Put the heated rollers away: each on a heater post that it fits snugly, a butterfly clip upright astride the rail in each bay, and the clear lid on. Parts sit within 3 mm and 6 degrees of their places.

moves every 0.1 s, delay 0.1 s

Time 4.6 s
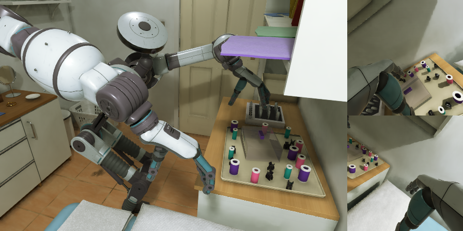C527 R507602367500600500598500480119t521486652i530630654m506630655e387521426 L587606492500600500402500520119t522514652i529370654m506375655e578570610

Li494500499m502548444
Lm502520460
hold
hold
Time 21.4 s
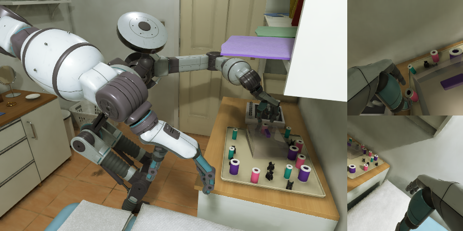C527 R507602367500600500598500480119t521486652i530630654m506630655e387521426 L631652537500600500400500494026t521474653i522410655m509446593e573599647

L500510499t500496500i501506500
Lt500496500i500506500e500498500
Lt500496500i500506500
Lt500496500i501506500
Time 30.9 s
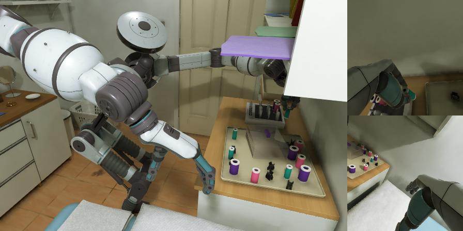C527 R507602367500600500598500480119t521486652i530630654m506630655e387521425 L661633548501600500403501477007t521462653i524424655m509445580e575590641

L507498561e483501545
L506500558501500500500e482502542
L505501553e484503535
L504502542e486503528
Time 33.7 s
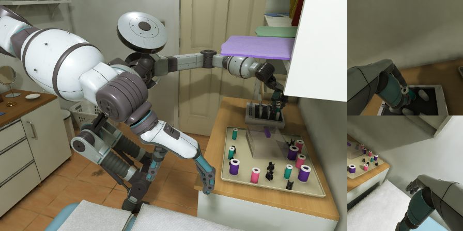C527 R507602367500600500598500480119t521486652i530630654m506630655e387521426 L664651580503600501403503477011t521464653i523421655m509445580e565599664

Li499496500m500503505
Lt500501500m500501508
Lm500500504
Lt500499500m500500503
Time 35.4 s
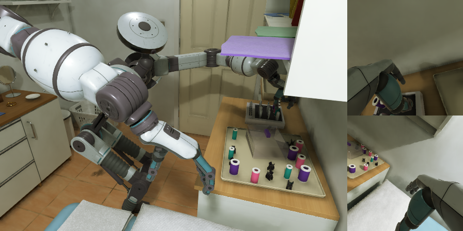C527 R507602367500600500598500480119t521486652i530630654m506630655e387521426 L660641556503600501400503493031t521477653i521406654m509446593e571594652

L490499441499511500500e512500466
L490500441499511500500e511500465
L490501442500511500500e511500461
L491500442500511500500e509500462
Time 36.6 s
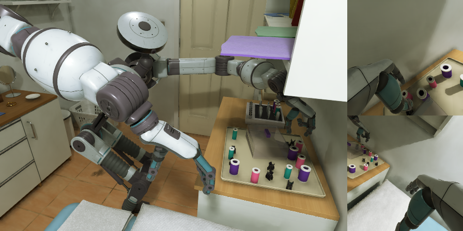C527 R507602367500600500598500480119t521486652i530630654m506630655e387521426 L648640482500600500408500539031t521477653i521406654m509445593e581594597

L490502441500510500500e494503451
L490505442500510500500e492505450
L490507442499510500500e490506449
L492512451499509499500e490508456
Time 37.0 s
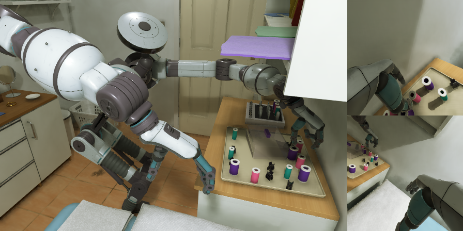C527 R507602367500600500598500480119t521486652i530630654m506630655e387521426 L644641461499600501413499550031t521477653i521406654m509445593e579594581

L494519464499508499500e492512468
L497523480e495513483
L500521492499502500500
L501514499
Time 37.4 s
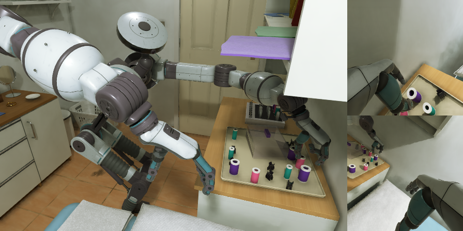C527 R507602367500600500598500480119t521486652i530630654m506630655e387521426 L641649445500600500419499559031t521477653i521406654m509445593e575599566

hold
hold
hold
hold
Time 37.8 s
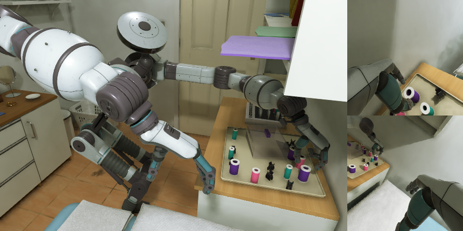C527 R507602367500600500598500480119t521486652i530630654m506630655e387521425 L642651445500600500420500560031t521477653i521406654m509445593e575601567

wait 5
L500507500500500499500
L500514499t500496500i500501500
L499516499t500493500i500504500
L500512499
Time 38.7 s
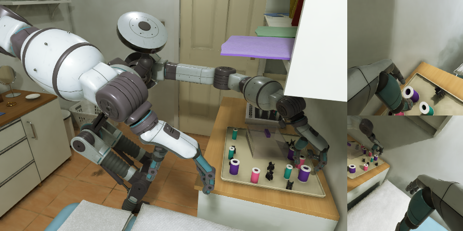C527 R507602367500600500598500480119t521486652i530630654m506630655e387521426 L641655445500600500420500560029t521475653i522407654m509445593e575603567

L500506500t500495500i500504500
Lt500495500i500504500
Li500504500
Lt500495499i500504500
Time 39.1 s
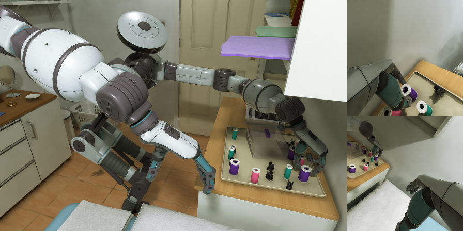C527 R507602367500600500598500480119t521486652i530630654m506630655e387521425 L641657445500600500420500560020t521469654i522411655m509446593e575604567

Lt500498499i500501500
Lt501493498i501506499m500500498
Lt501489497i502512497m500501496
Lt501487497i502514497
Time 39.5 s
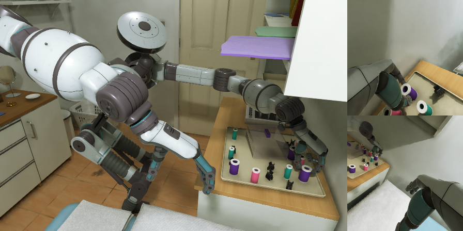C527 R507602367500600500598500480119t521486652i530630654m506630655e387521425 L641657445501600500420501560017t522466653i522413655m509445592e575604567

Lm500500496
L500494500m500500496
L500482500m500500496
L501467506m500500496e503481505
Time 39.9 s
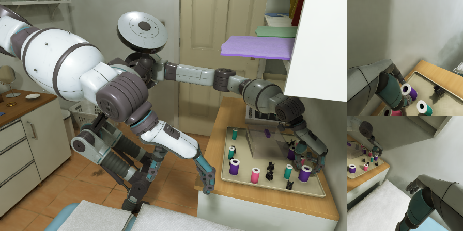C527 R507602367500600500598500480119t521486652i530630654m506630655e387521425 L642656445500600500420500560016t521466653i523414654m509446586e575603567

L502456516e505475517
L505455531m500500496e508476531
L506462543e510483542
L508474553m500499497e510489551
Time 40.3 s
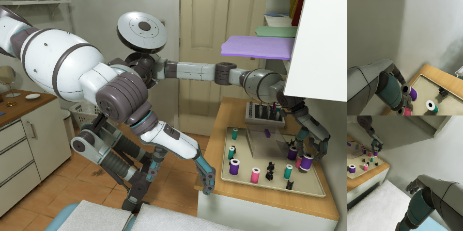C527 R507602367500600500598500480119t521486652i530630654m506630655e387521425 L643639453501600500420501559016t521466653i523414654m509446582e578594578

L509483556e508494555
L510489558e506498555
L510495559e503501556
L510498560e501503555
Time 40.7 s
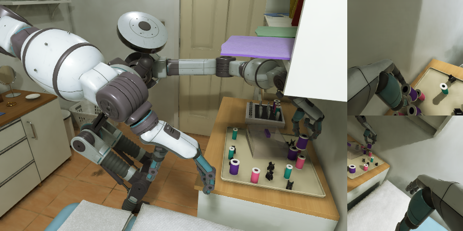C527 R507602367500600500598500480119t521486652i530630654m506630655e387521425 L646633472501600499420502559016t521466653i523414654m509445580e580592594

L510500561500500500500e499504555
L509501561e497505553
L509501560e494504552
L509500559e492503549
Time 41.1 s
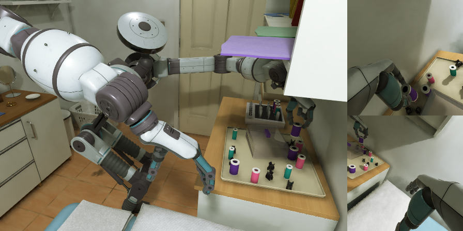C527 R507602367500600500598500480119t521486652i530630654m506630655e387522425 L650632497502600499420502559016t521466653i523414654m509445580e580594617

L510500560e490504548
L510500560e488504547
L509500560e487504545
L509500559e486504542
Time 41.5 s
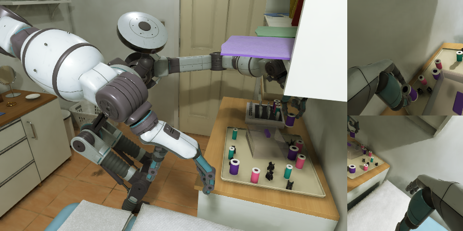C527 R507602367500600500598500480119t521486652i530630654m506630655e387521425 L653632521502600499420502560016t521466653i523414654m509445580e577595637

L509500559e484504542
L510500559500501500500e483503540
L510501560e481503540
L509501557e482503535
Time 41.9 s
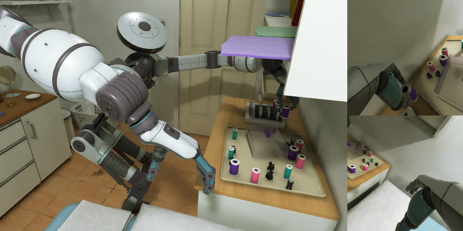C527 R507602367500600500598500480119t521486652i530630654m506630655e387521425 L657632548502600499420502560016t521466653i523414654m509445580e569597658

L508502552e484504529
L506502540e488503521
L504503527e491502515
L502506514
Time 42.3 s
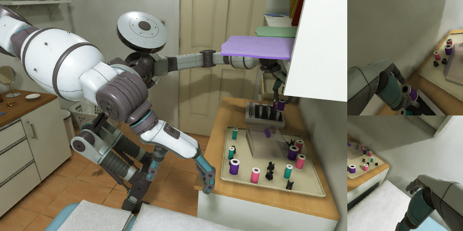C527 R507602367500600500598500480119t521486652i530630654m506630655e387521425 L660633566502600499420502560016t521466653i523414654m509445580e564598666

L501506505
L501505501
hold
hold
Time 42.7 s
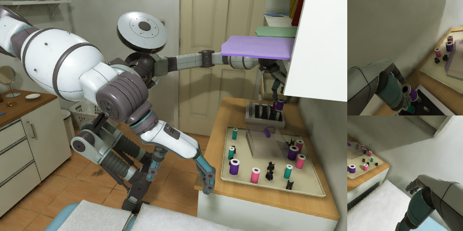C527 R507602367500600500598500480119t521486652i530630654m506630655e387521426 L661635569502600499420502560016t521466653i523414654m509445580e563599668

hold
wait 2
L500505499499500500500
L500510499
L500514500
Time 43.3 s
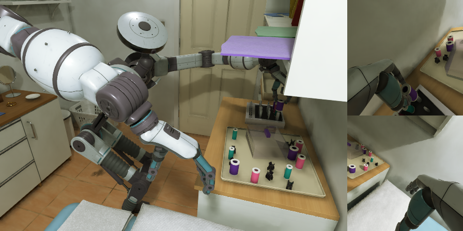C527 R507602367500600500598500480119t521486652i530630654m506630655e387521426 L661636569502600499420502560016t521466653i523414654m509445580e563600668

L500515500
L500521500
L500527500e499510501
L500525500e499508501
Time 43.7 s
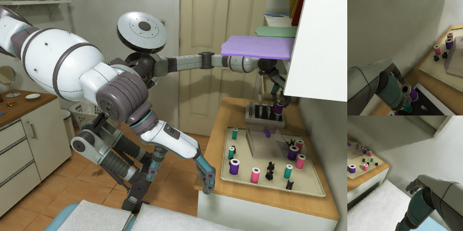C527 R507602367500600500598500480119t521486652i530630654m506630655e387521426 L661642569502600498420502560016t521466653i523414654m509445580e562603669

L500519500t502490498i501509498m500499499e499506501
L500511500t500497499i500503499m500500499e499504501
L500506500t500501500i500499500m500501500
Lm500501501
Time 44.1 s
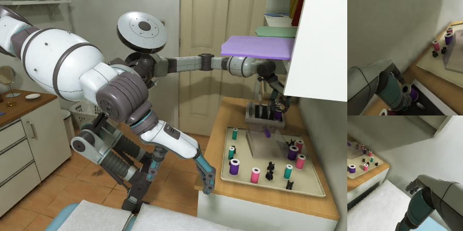C527 R507602367500600500598500480119t521486652i530630654m506630655e387521425 L661651569501600498420502560017t522467653i522413654m509444579e562606669

Li500499500
Lt500501500
Lt500503500i500497500
hold
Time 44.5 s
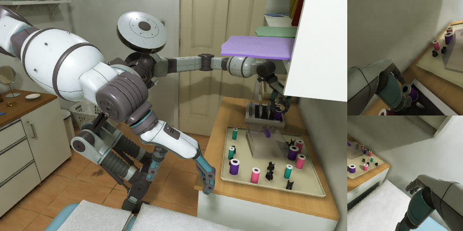C527 R507602367500600500598500480119t521486652i530630654m506630655e387521425 L661651569502600498420502560019t522468653i522412654m509445580e562606669

L498494499t500504500m500500503
L495485497t500504500m500500507
L485478490500501500500t500499500i500502500m500500512
L471478482500503500500i500504500
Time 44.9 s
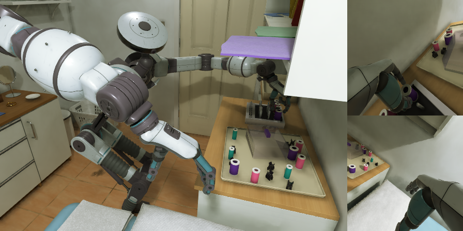C527 R507602367500600500598500480119t521486652i530630654m506630655e387521425 L660649568502600498420503560025t521473653i522409654m509446583e562605669

L459483474500506500500e498491504
L453488471501509501500i499500500e497493505
L451493470501511501500t500495499i500504499m500500499e499496502
L451497470500512501500t500500501i500501500m500500501e500499500
